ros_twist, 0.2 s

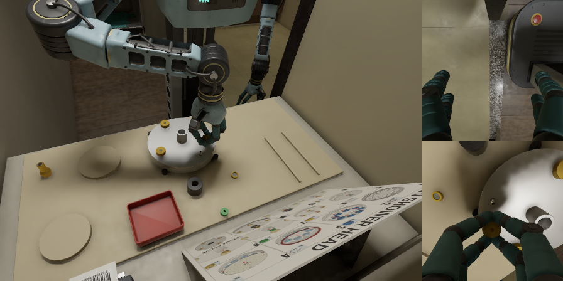R 412 -148 883, 0 0 -100, -74 -67 0, 0, tips 19 -6 131, 19 6 131, -19 4 131, -19 -8 131. L 0 310 578, 0 0 -100, 0 -100 0, 112, tips 19 66 131, 19 -66 131, -19 -66 131, -19 66 131. Base. Camera 818 -359 1358, -60 33 -73, 41 91 8

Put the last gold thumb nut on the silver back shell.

right_twist: {linear: {x: 0.032, y: -0.042, z: -0.003}, angular: {x: 0.00, y: 0.01, z: 0.09}}
right_gripper: {position: 0.000}
right_thumb: {thumb_x: 0.000, thumb_y: 0.000, thumb_z: 0.000}
right_index: {index_x: 0.000, index_y: 0.000, index_z: 0.000}
right_middle: {middle_x: 0.000, middle_y: 0.000, middle_z: 0.000}
right_ring: {ring_x: 0.000, ring_y: 0.000, ring_z: 0.000}
left_twist: {linear: {x: 0.000, y: 0.000, z: 0.000}, angular: {x: 0.00, y: 0.00, z: 0.00}}
left_gripper: {position: 0.112}
left_thumb: {thumb_x: 0.000, thumb_y: 0.000, thumb_z: 0.000}
left_index: {index_x: 0.000, index_y: 0.000, index_z: 0.000}
left_middle: {middle_x: 0.000, middle_y: 0.000, middle_z: 0.000}
left_ring: {ring_x: 0.000, ring_y: 0.000, ring_z: 0.000}
cmd_vel: {linear: {x: 0.000, y: 0.000}, angular: {z: 0.00}}
